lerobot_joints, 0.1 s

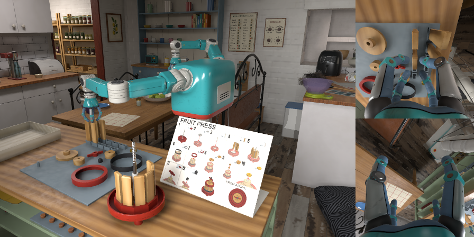R joints 103 78 -82 115 -67 90 147, 394 -281 318, 0 0 -100, 0 100 0, 126, tips 0 -73 123, 72 0 123, 0 72 123, -72 0 123. L joints 39 82 -34 93 -93 92 -26, 431 506 167, 1 0 -100, 71 -70 1, 31, tips 0 22 123, 23 0 123, 0 -22 123, -22 0 123. Torso joints 514. Base. Camera -720 1426 632, 51 -80 -31, -84 -54 0
{"right_j1.pos": 102.7, "right_j2.pos": 78.0, "right_j3.pos": -81.9, "right_j4.pos": 114.7, "right_j5.pos": -66.9, "right_j6.pos": 90.0, "right_j7.pos": 147.3, "right_grip.pos": 100, "right_thumb_x.pos": 0.0, "right_thumb_y.pos": -72.6, "right_thumb_z.pos": 123.2, "right_index_x.pos": 72.4, "right_index_y.pos": 0.0, "right_index_z.pos": 123.3, "right_middle_x.pos": 0.0, "right_middle_y.pos": 72.4, "right_middle_z.pos": 123.3, "right_ring_x.pos": -72.4, "right_ring_y.pos": 0.0, "right_ring_z.pos": 123.3, "left_j1.pos": 39.3, "left_j2.pos": 81.7, "left_j3.pos": -34.5, "left_j4.pos": 93.2, "left_j5.pos": -92.8, "left_j6.pos": 92.0, "left_j7.pos": -25.8, "left_grip.pos": 25, "left_thumb_x.pos": 0.0, "left_thumb_y.pos": 22.2, "left_thumb_z.pos": 123.4, "left_index_x.pos": 23.1, "left_index_y.pos": 0.0, "left_index_z.pos": 123.3, "left_middle_x.pos": 0.0, "left_middle_y.pos": -22.3, "left_middle_z.pos": 122.7, "left_ring_x.pos": -22.4, "left_ring_y.pos": 0.0, "left_ring_z.pos": 122.6, "t1.pos": 513.9, "forward.pos": 0.0, "left.pos": 0.0, "turn_left.pos": 0.0}

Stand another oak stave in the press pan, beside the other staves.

{"right_j1.pos": 102.7, "right_j2.pos": 78.0, "right_j3.pos": -81.9, "right_j4.pos": 114.7, "right_j5.pos": -66.9, "right_j6.pos": 90.0, "right_j7.pos": 147.4, "right_grip.pos": 100, "right_thumb_x.pos": 0.0, "right_thumb_y.pos": -72.5, "right_thumb_z.pos": 123.2, "right_index_x.pos": 72.3, "right_index_y.pos": 0.0, "right_index_z.pos": 123.3, "right_middle_x.pos": 0.0, "right_middle_y.pos": 72.3, "right_middle_z.pos": 123.3, "right_ring_x.pos": -72.3, "right_ring_y.pos": 0.0, "right_ring_z.pos": 123.3, "left_j1.pos": 38.5, "left_j2.pos": 81.4, "left_j3.pos": -34.8, "left_j4.pos": 93.3, "left_j5.pos": -93.3, "left_j6.pos": 91.1, "left_j7.pos": -25.9, "left_grip.pos": 24, "left_thumb_x.pos": 0.0, "left_thumb_y.pos": 22.1, "left_thumb_z.pos": 123.4, "left_index_x.pos": 23.0, "left_index_y.pos": 0.0, "left_index_z.pos": 123.4, "left_middle_x.pos": 0.0, "left_middle_y.pos": -22.4, "left_middle_z.pos": 122.7, "left_ring_x.pos": -23.1, "left_ring_y.pos": 0.0, "left_ring_z.pos": 122.6, "t1.pos": 513.9, "forward.pos": 0.2, "left.pos": 0.0, "turn_left.pos": 0.0}
